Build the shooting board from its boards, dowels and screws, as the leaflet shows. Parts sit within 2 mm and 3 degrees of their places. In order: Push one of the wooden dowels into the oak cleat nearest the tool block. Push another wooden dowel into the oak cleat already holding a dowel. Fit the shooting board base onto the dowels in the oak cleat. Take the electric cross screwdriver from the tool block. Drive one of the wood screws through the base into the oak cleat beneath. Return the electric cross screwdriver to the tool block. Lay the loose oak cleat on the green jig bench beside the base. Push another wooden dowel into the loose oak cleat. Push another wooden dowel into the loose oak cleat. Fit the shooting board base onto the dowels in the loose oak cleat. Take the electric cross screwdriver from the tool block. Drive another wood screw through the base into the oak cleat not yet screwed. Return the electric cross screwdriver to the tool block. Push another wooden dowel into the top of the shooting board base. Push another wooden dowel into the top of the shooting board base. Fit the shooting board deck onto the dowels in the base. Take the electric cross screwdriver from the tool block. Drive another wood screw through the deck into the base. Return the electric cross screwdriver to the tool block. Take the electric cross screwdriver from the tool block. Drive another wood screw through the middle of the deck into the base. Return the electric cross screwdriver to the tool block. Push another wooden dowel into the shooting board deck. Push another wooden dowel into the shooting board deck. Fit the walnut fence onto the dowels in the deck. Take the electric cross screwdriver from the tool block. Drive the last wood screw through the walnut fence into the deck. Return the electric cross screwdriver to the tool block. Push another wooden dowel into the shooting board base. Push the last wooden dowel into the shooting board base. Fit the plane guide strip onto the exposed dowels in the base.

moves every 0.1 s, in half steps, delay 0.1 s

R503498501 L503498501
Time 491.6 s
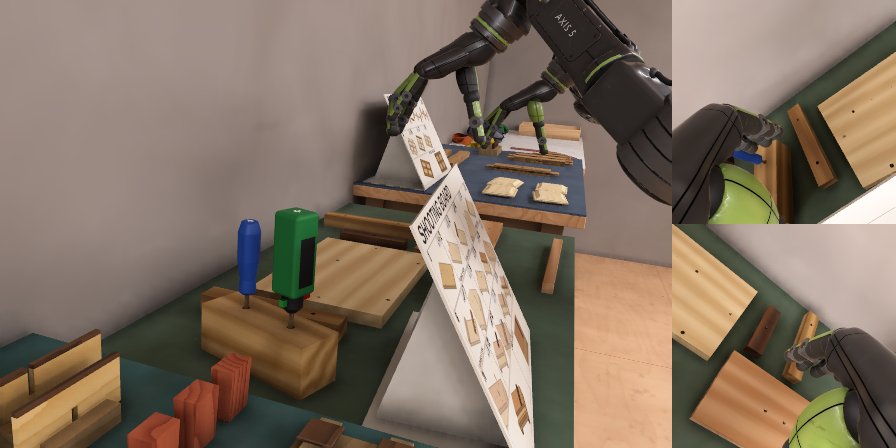C516 R594538556500600500406501534096t515488623i521606624m504606625r487607622l472604602e656514610 L536523463500600500594499466096t515512623i521394624m504394625r487393622l472396602e586517397

R503494501 L503494501
R503482501e500484500 L502482499e500484500
R502466499e500468500 L502464499e500466500
R502452499e499458498 L503450501e499456503
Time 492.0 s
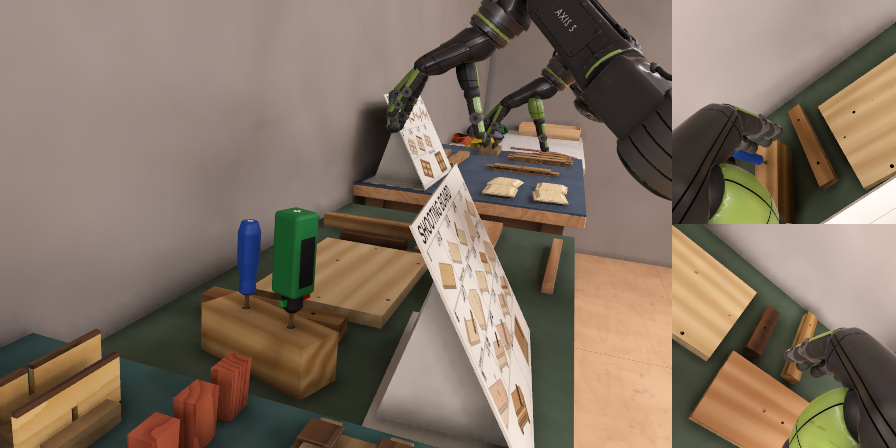C516 R594535556501600500406501534096t515488623i521606624m504606625r487607622l472604602e656513610 L536521463501600500594499466096t515512623i521394624m504394625r487393622l472396602e586516397

R503452501e497460499 L503452501e498460504
R503454501e497458499 L503454501e498460504
R502456499e500456500 L503456501e500458500
R502458499e500460500 L503458501e500460500
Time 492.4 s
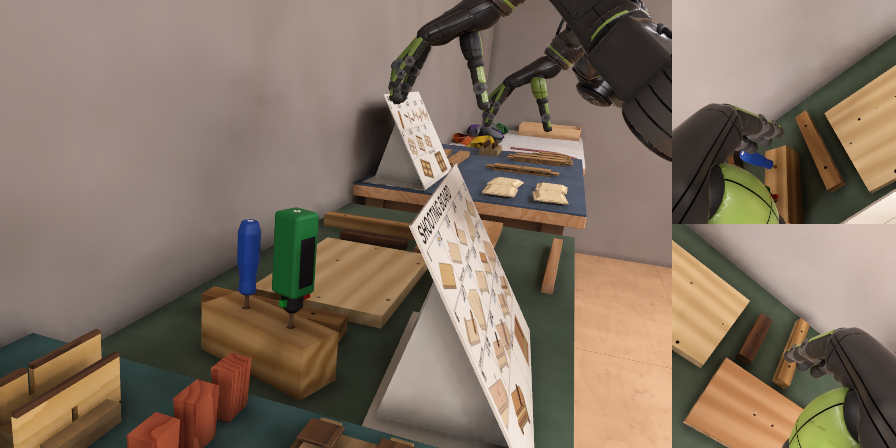C516 R594525556501600500406501534096t515488623i521606624m504606625r487607622l472604602e656504609 L536511463501600500594499466096t515512623i521394624m504394625r487393622l472396602e586507398

R503458501e500462500 L503458498e498462501
R504456500e500460500 L504456500e498460501
R503458501e500460500 L503456501e500458500
R503464501e500464500 L503462501e500462500
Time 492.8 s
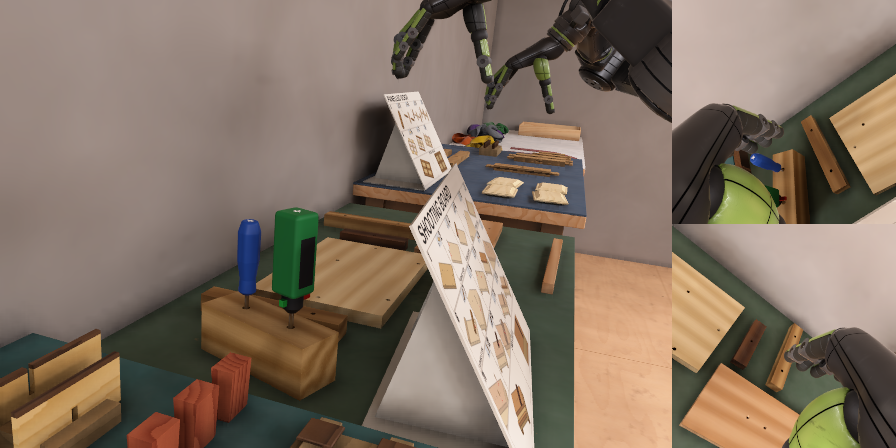C516 R594515556501600500406501534096t515488623i521606624m504606625r487607622l472604602e656493609 L536501463501600500594499466096t515512623i521394624m504394625r487393622l472396602e586495398

R503474501e501470502 L503474501e501468497
L503488501
hold
hold
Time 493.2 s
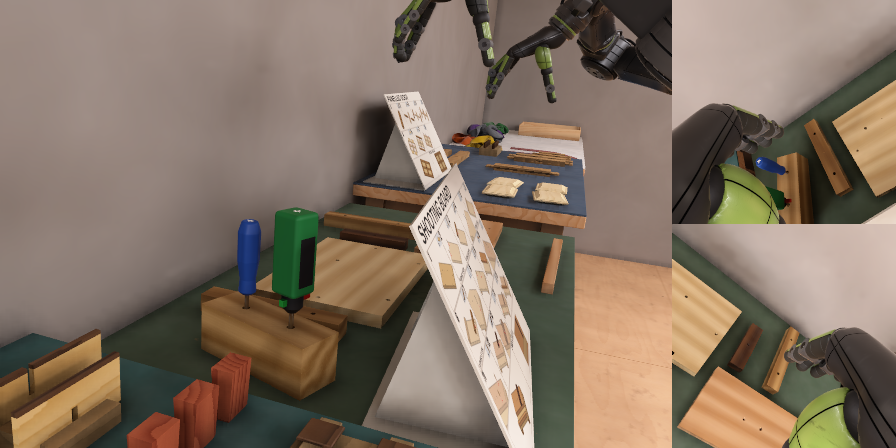C516 R594513556501600500406501534096t515488623i521606624m504606625r487607622l472604602e656489610 L536498463501600500594499466096t515512623i521394624m504394625r487393622l472396602e586492397

hold
hold
E503498
E518488
E536476
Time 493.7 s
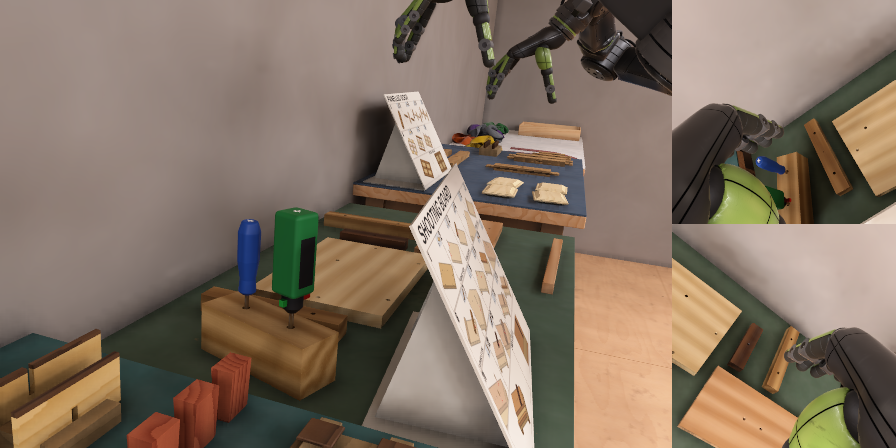C516 R594512556501600500406501534096t515488623i521606624m504606625r487607622l472604602e657489610 L536497463501600500594499466096t515512623i521394624m504394625r487393622l472396602e586491397

E543471
E532478
hold
hold
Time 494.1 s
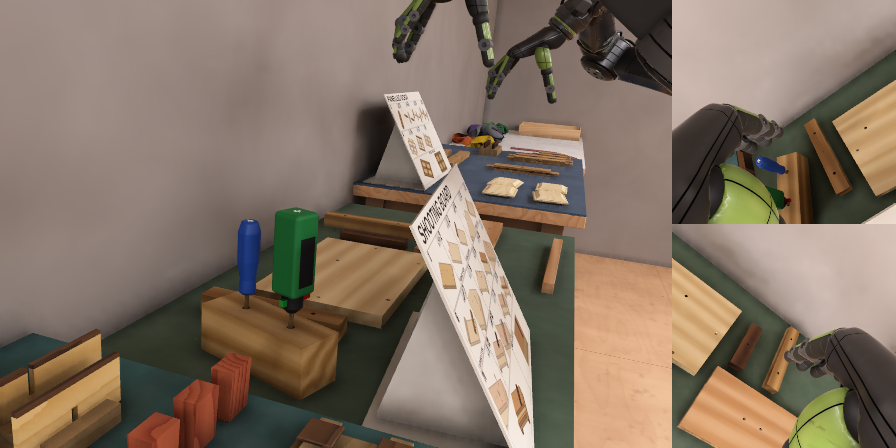C516 R594512556501600500406501534096t515488623i521606624m504606625r487607622l472604602e657489610 L536497463501600500594499466096t515512623i521394624m504394625r487393622l472396602e586491397

hold
hold
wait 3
Rr500498500
Ri501500500m501500500r500475500l501490505
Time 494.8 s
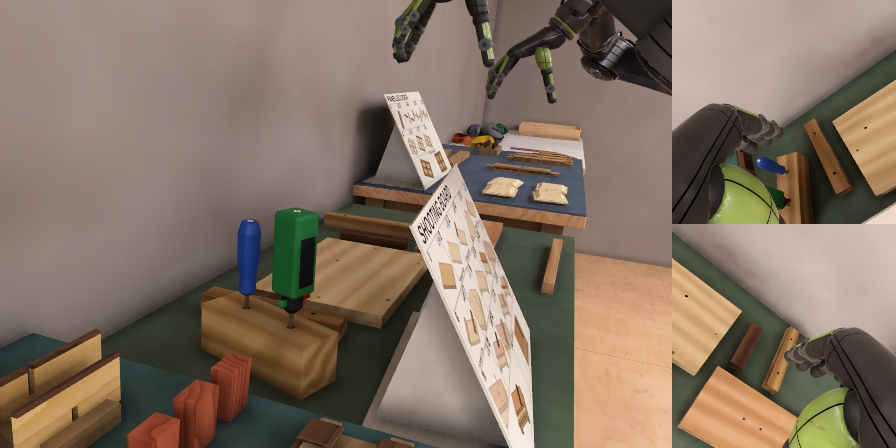C516 R594512556501600500406501534096t515488623i521606624m504606625r487606622l472604602e657489610 L536497463501600500594499466096t515512623i521394624m504394625r487393622l472396602e586491397

Ri502500500m502500500r501445484l504460505
Ri502500500r502442458l507438483
Rr502464448l506450456
Rr501489463l503478457
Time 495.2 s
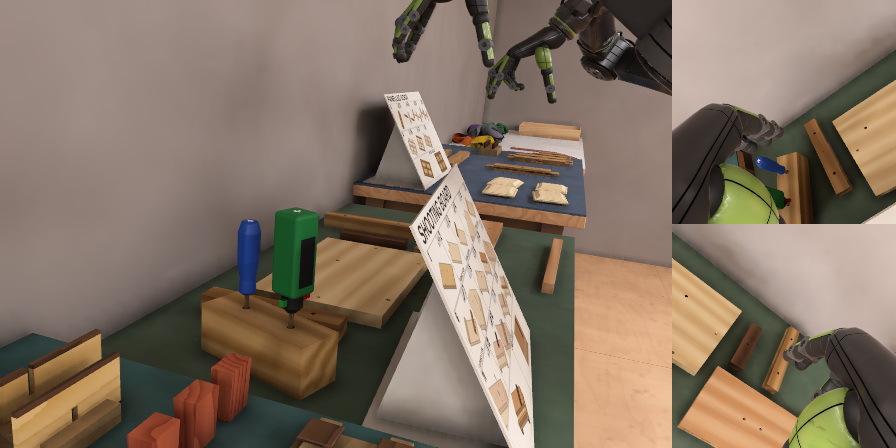C516 R594512556501600500406501534096t515488623i523605624m506606625r489541582l478540585e657489610 L536497463501600500594499466096t515512623i521394624m504394625r487393622l472396602e586491397

Rr501499485l500499478
Rl500500494
R502494499r500500499l501500498 L502494499
R501482497l501500498 L504478499
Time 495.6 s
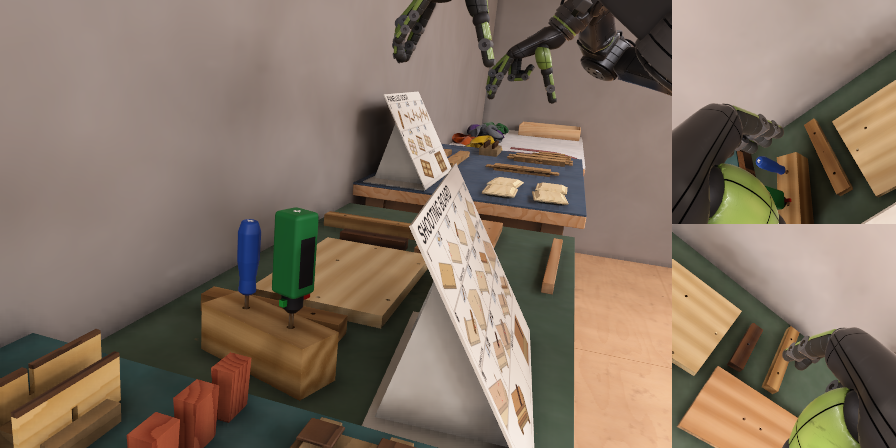C516 R594512556501600500406501534096t515488623i523606624m506606625r490540567l478538563e657489610 L536497463501600500594499466096t515512623i521394624m504394625r487393622l472396602e586491397

R497478491500498500500t500507501i500491501m500493500l500501497 L505472492500498500500
R486508473501492502500t500512501i500485501m500488500 L512504464500494500500
R473544455501488504500t500513501i501487500m500488500 L517542436500490500500
R465564445501486504500t500512500i501489500m500488500 L518564421501488502500
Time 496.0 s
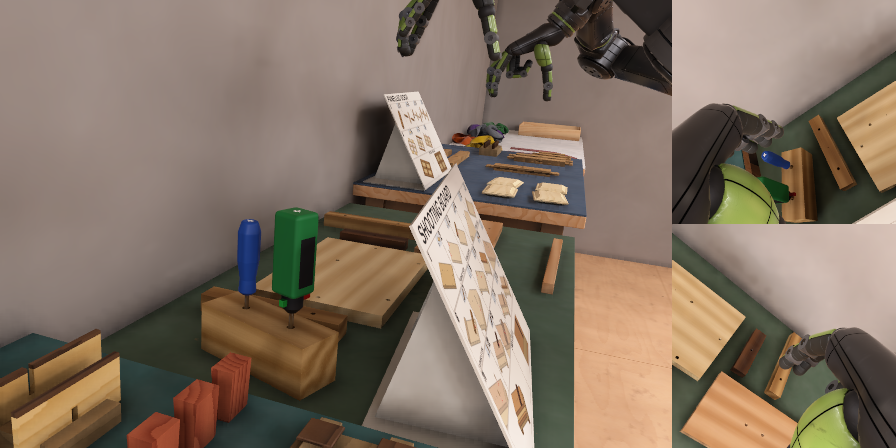C516 R590514551500600500404500529079t515499624i523591625m506595625r490540566l478539560e652489607 L538499456501600500595499470096t515512623i521394624m504394625r487393622l472396602e590493392

R465568445499484504500t500513500i500488500m500488500 L518570421501486502500
R466568448499486504500t500513500i500487500m501488500 L519570425500486500500
R468566452499486504500t500512500i500488500m501488500 L521568430500488500500
R468566452499486504500t500510500i500488500m500488500e466528476 L520562437500490500500
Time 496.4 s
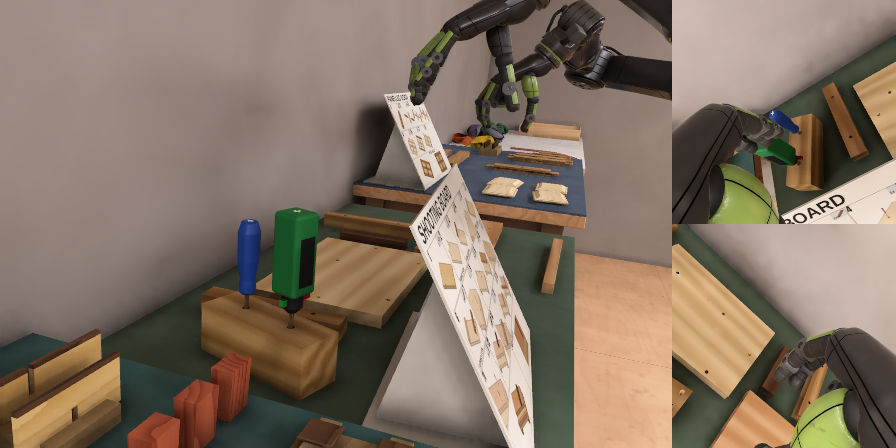C516 R583528540498600500402498520052t515513624i524578625m506582625r490540566l478539560e645495604 L541512441500600500598500479096t515512623i521394624m504394625r487393622l472396602e599499380

R468566452499486504500t500509500i500488500m500488500e464532471 L516552445500490500500
R467566450501486504500t500509500i500489500m500488500e464536471 L512538457500492500500
R467568450501486504500t500510500i500494500m500489500 L507524474500494500500
R468568452499486504500t500509500i500497500m500494500 L507512489
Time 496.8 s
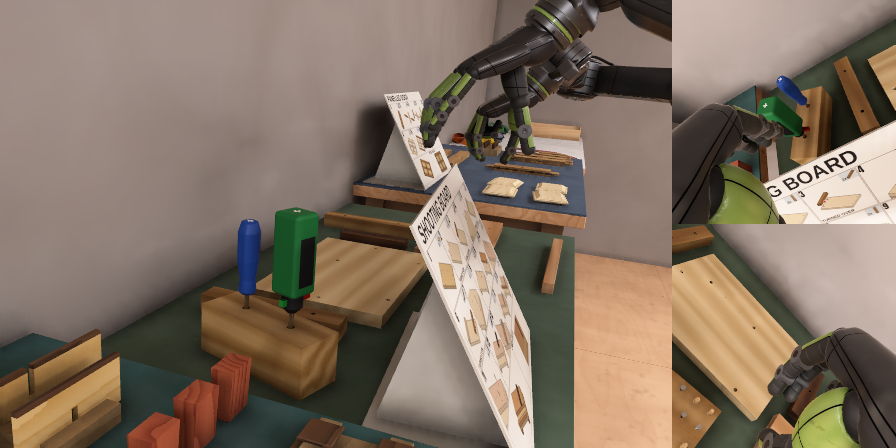C516 R576542529495600500401496509026t515524625i524564626m507567626r490540566l478539560e637502598 L544523430499600500599501485096t515512623i521394624m504394625r487393622l472396602e612501370

R466564453499486504500t500504500m500497500 L504500499
R468566452499486504500t500500499i500498500
R467566450499486504500t500501499m500498499r500500499l501500499
R467566450499484504500t500502500i499500500m500499500r501500500l501500500e474532458
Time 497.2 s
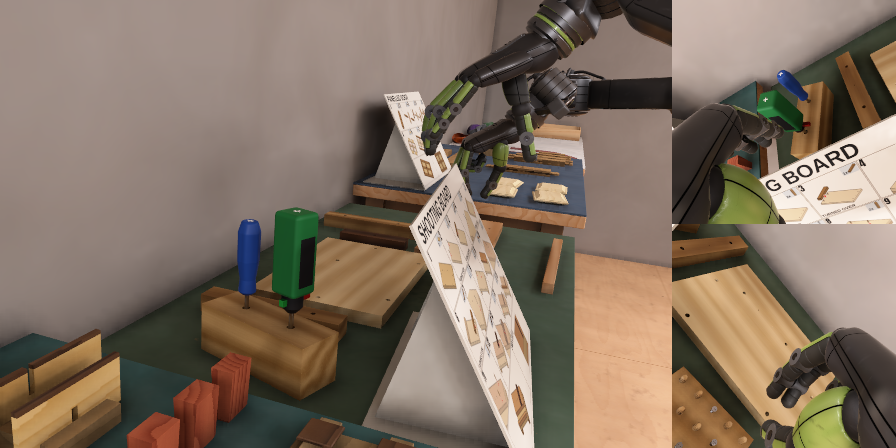C516 R568557518493600499400493499017t515530624i524561626m506562626r490540566l478539560e631511590 L544524429499600500599501486096t515512623i521394624m504394625r487393622l472396602e613502369

R467566450499484504500i500501500r501500500
R467566450500486506500m500501500r500500501
R468566454502488506500r499500500
R472562457499488504500
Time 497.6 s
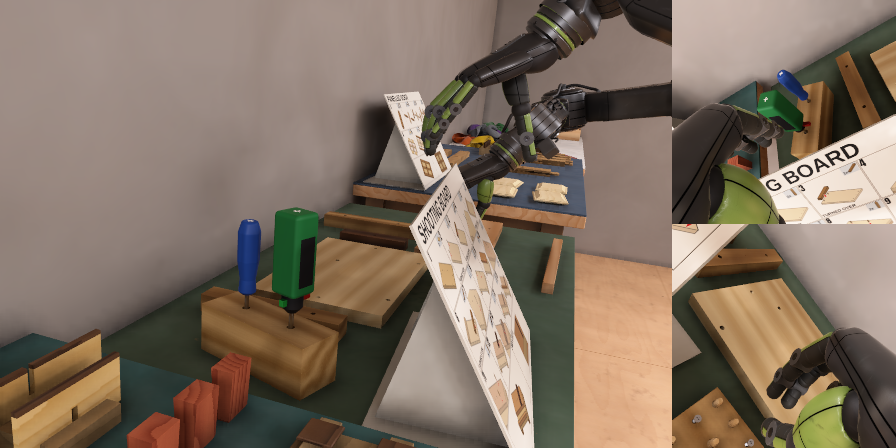C516 R560572507491600499401490488015t515532624i524562626m506561625r490540566l479539560e626519581 L544524429499600500599501486096t515512623i521394624m504394625r487393622l472396602e613502369

R477554466499490503500
R487540481499494503500
R498528494
R503514501
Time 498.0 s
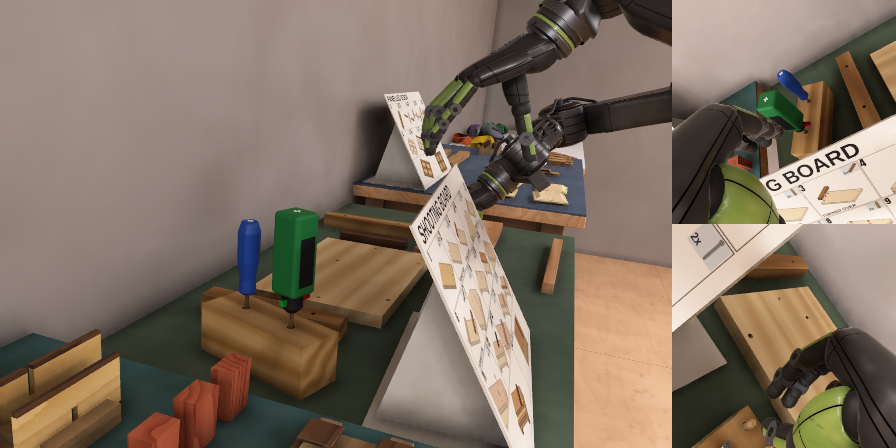C516 R555583501489599498402489482015t515532624i524562626m507562625r490540566l479539560e624526573 L544524429499600500599501486096t515512623i521394624m504394625r487393622l472396602e613502369

hold
R503498501500500500500
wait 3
R503496503 L505496502
R503494503 L505494502
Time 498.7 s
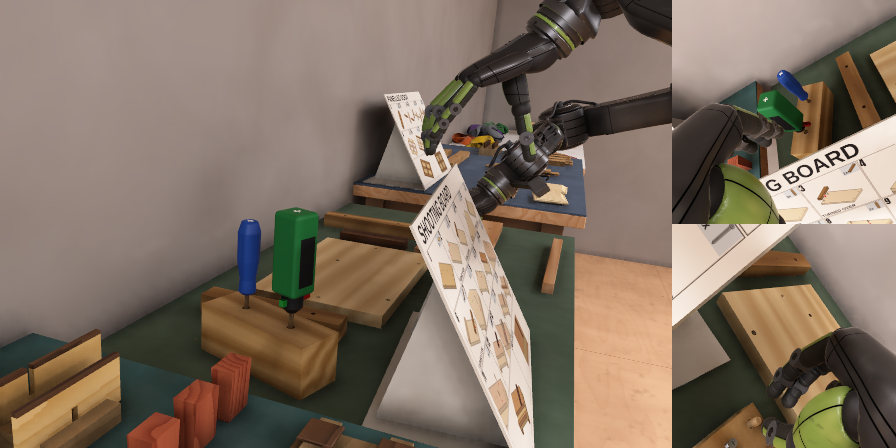C516 R556584501489599498402489482015t515532624i524562626m507562625r490540566l479539560e624528573 L544524429499600500599501486096t515512623i521394624m504394625r487393622l472396602e613502369

hold
hold
R504500501
R508514499e500506494
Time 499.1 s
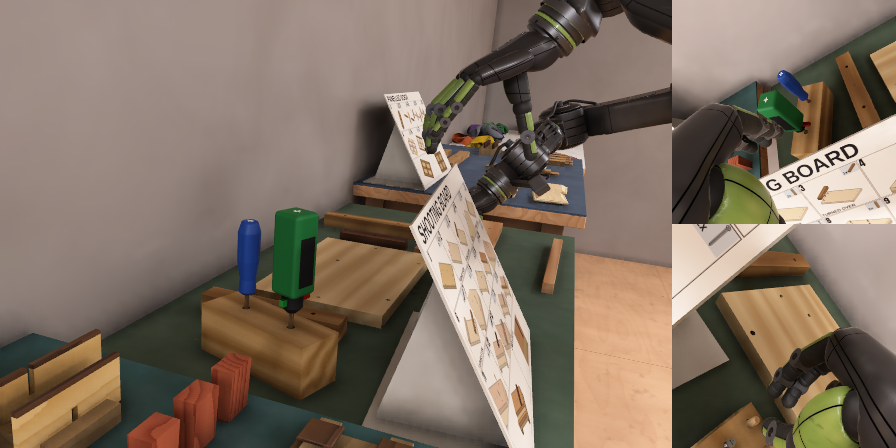C516 R556584501489599498402489482015t515532624i524562626m507562625r490540566l479539560e624527573 L544524429499600500599501486096t515512623i521394624m504394625r487393622l472396602e613502369

R509530497t500505500i500494500m500495500e501512491
R508534497 L504498501
R504530501t500505500i500494500m500495500
R504516501t500504500i500494500m500495500
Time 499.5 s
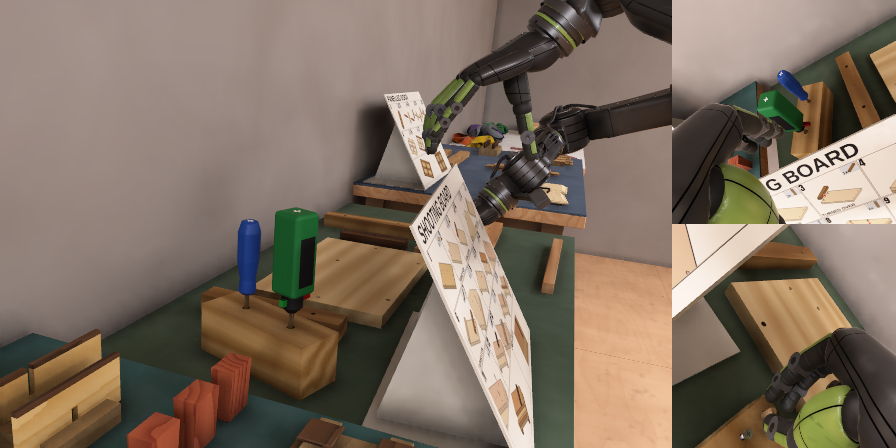C516 R557590500489599498402489482006t515536624i524557626m507558625r490540566l479539560e625530572 L544524429499600500599501486096t515512623i521394624m504394625r487393622l472396602e613502369

Rt500504500i500494500m500495500
Rt500504500m500495500
Rt500502499i499498499m500499499r500500499l500500499
Ri499498499r500500498l500500498
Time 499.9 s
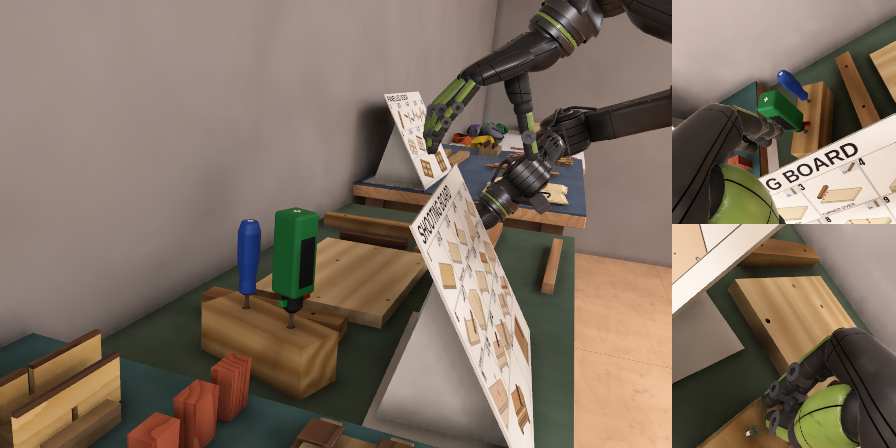C516 R557591500489599498402489482000t515539625i525552626m507553626r490540566l479539560e625531572 L544524429499600500599501486096t515512623i521394624m504394625r487393622l472396602e614502369

Ri499499499r500501498
Rr500501498l500500498
hold
Ri501503500
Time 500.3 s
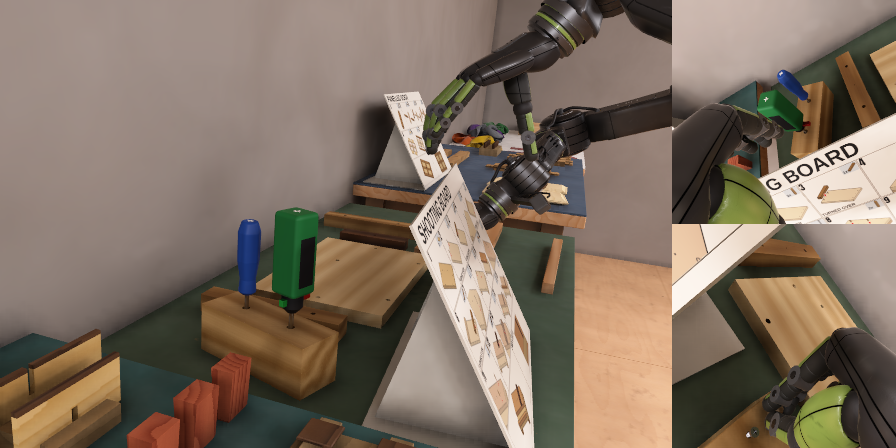C516 R557591500489599498402489482000t514538624i523549625m507554625r490541563l478539557e625531572 L544524429499600500599501486096t515512623i521394624m504394625r487393622l472396602e614502369

hold
R501490502
R501478502
R503466501
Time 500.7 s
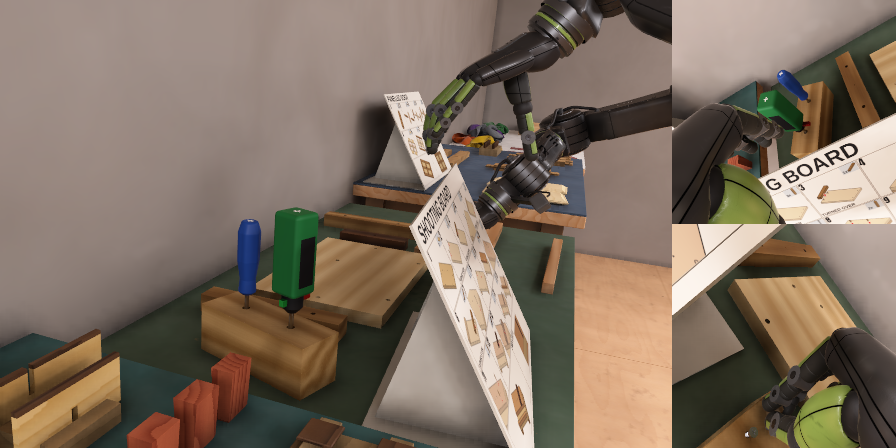C516 R557589500489599498402489482000t514538624i523549625m507554625r490541563l478539557e625530572 L544524429499600500599501486096t515512623i521394624m504394625r487393622l472396602e613502369

R503462503
R506460511500502500500
R507458514e496472512
R506472511
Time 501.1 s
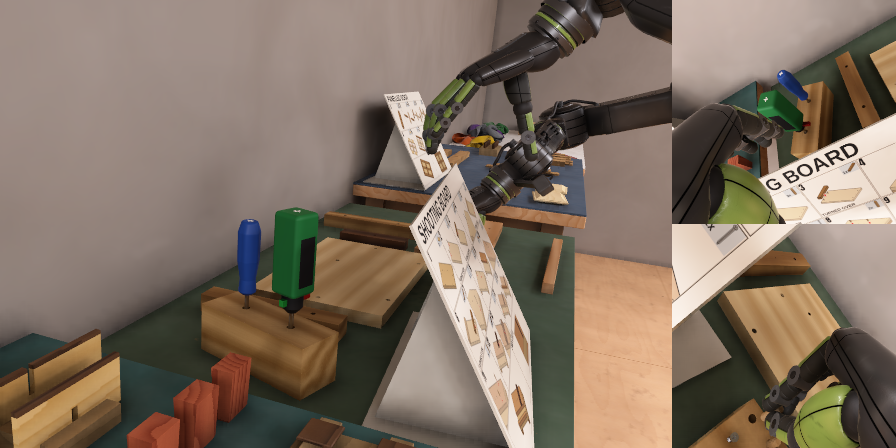C516 R557582501489599498402489482000t514538624i523549625m507554625r490541563l478539557e624527574 L544524429499600500599501486096t515512623i521394624m504394625r487393622l472396602e614502369

R503490503
hold
hold
R503478501
R505456507
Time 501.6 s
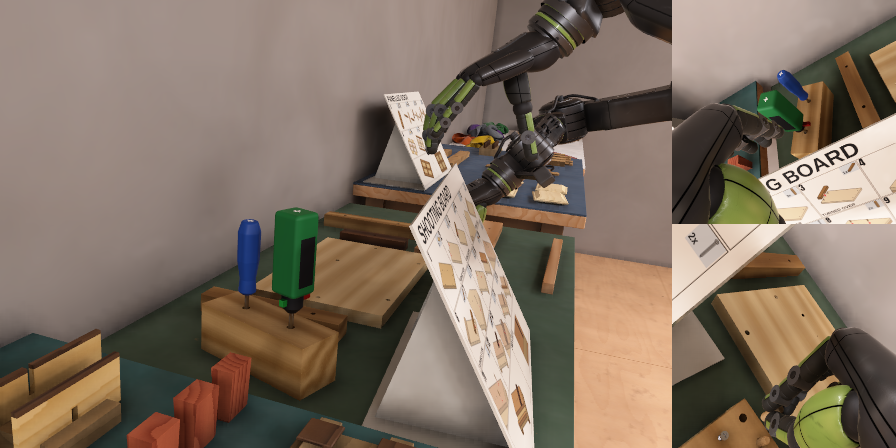C516 R558580502489599498402489482000t514538624i523549625m507554625r490541563l478539557e624524576 L544524429499600500599501486096t515512623i521394624m504394625r487393622l472396602e614502369

R514440533
R525432561
R529436573
R527448569e533464556
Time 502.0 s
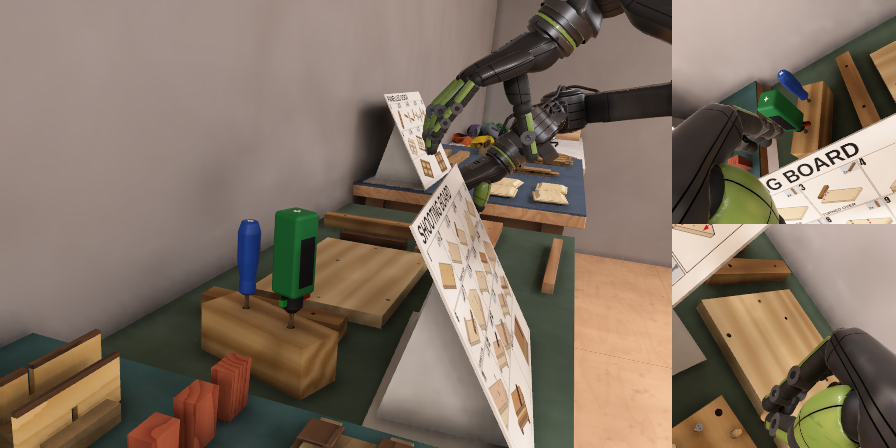C516 R561567511489599498402489482000t514538624i523549625m507554625r490541563l478539557e629517586 L544524429499600500599501486096t515512623i521394624m504394625r487393622l472396602e614502369

R522462554e528472543
R515474535e521484528
R508488516e509490512
R504494505
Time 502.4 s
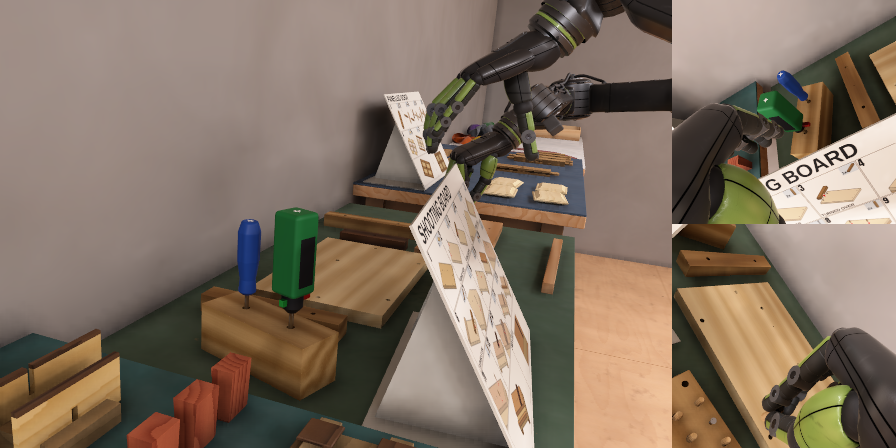C516 R564560520489599498402489482000t514538624i523549625m507554625r490541563l478539557e633513593 L544524429499600500599501486096t515512623i521394624m504394625r487393622l472396602e614502369

hold
R503498503
hold
B505504502
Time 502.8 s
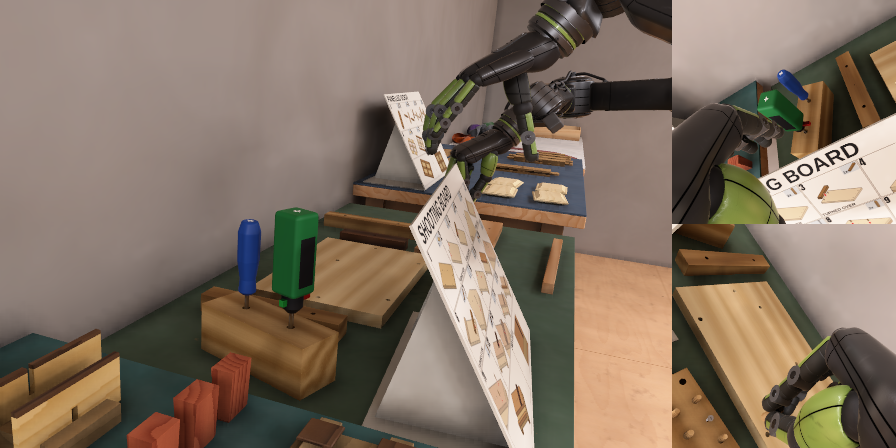C516 R564560521489599498402489482000t514538624i523549625m507554625r490541563l478539557e634512593 L544524429499600500599501486096t515512623i521394624m504394625r487393622l472396602e614502369

B514510506
B524517510
B533524514
B541530517
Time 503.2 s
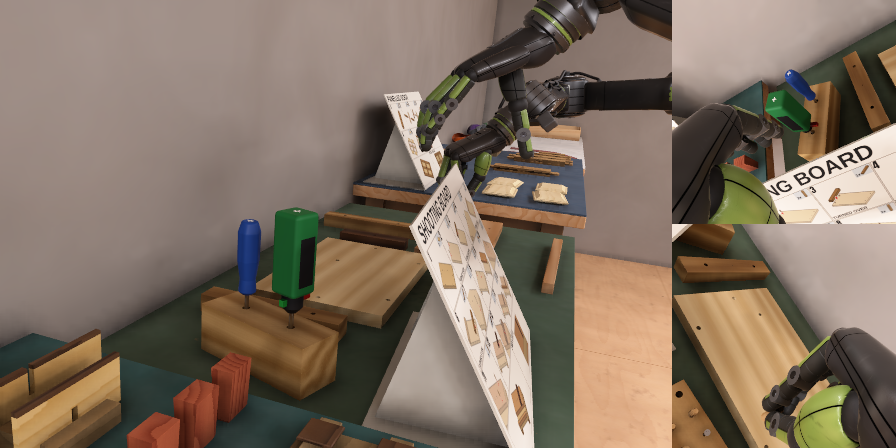C516 R559559518488599498403488481000t514538624i523549625m507554625r490541563l478539557e626512591 L540523425499600500599501488096t515512623i521394624m504394625r487393622l472396602e609502366

B547534519
B551537521
B553539522
B552539522
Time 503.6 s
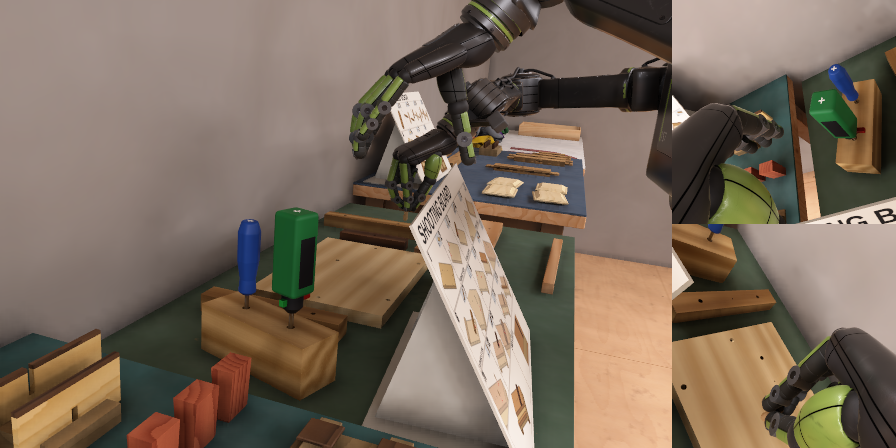C516 R529560501489599497404489474000t514538624i523549625m507554625r490541563l478539557e588512577 L516524408499600500600501494096t515512623i521394624m504394625r487393622l472396602e588502352

B549536520
L507494502500500500500 B544532519
B538528516
L508494507 B530522513
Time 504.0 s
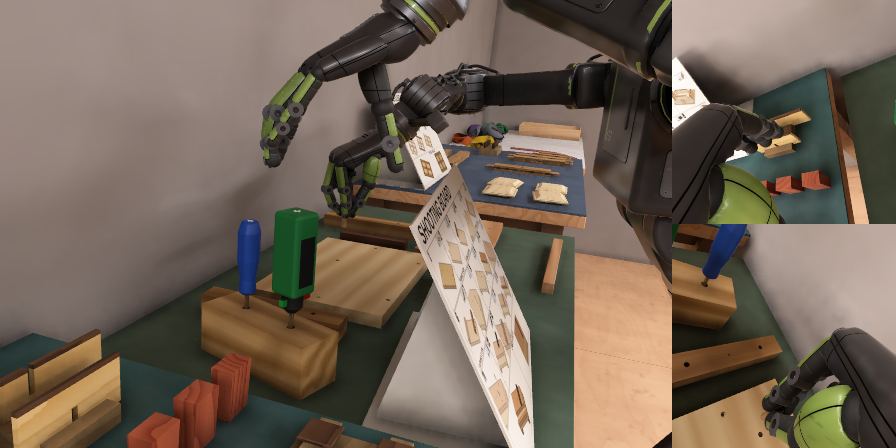C516 R506560486490599497405489469000t514538624i523549625m507554625r490541563l478539557e566512567 L498524392500600500600500500096t515512623i521394624m504394625r487393622l472396602e576502342

B522516509
B512509505
Rt502503499
hold
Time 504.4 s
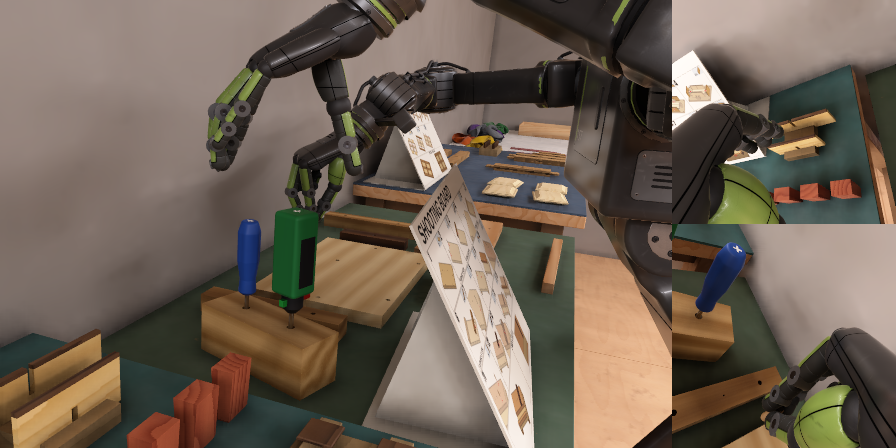C516 R494560477490599497406489467000t514538624i523549625m507554625r490541563l478539557e552512561 L489524383500600500600500502096t515512623i521394624m504394625r487393622l472396602e568502335

hold
hold
R495502497
hold
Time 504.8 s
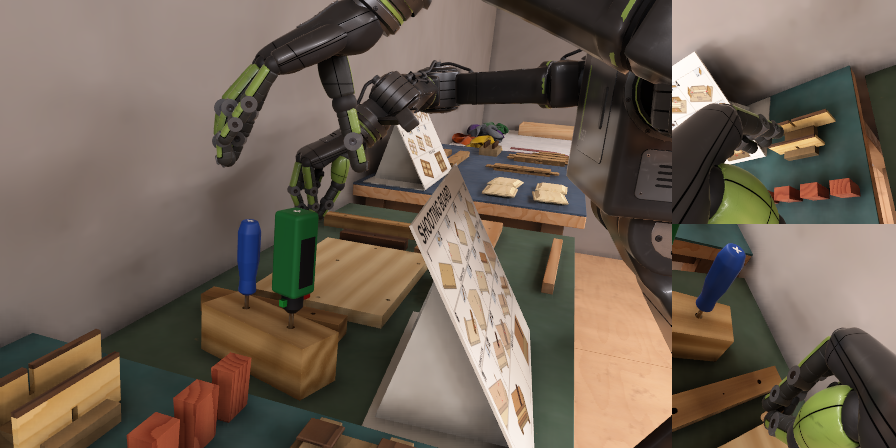C516 R496560478489599496406489467000t515538624i523549625m507554625r490541563l478539557e552512560 L491523384499600500600501502096t515512623i521394624m504394625r487393622l472396602e568502335

hold
hold
hold
hold
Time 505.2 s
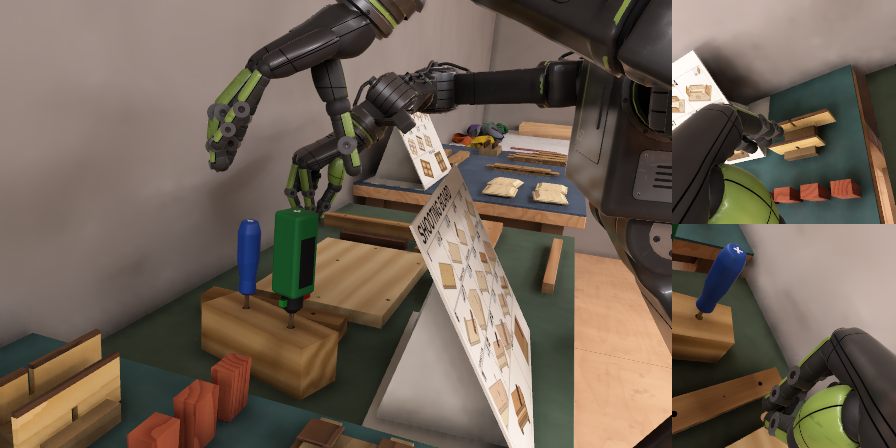C516 R495560478490599497406489467000t515538624i523549625m507554625r490541563l478539557e552512560 L490524384500600500600500502096t515512623i521394624m504394625r487393622l472396602e568502335

R467520498
R438538497500500502500t500502499
R455530498
R486510501
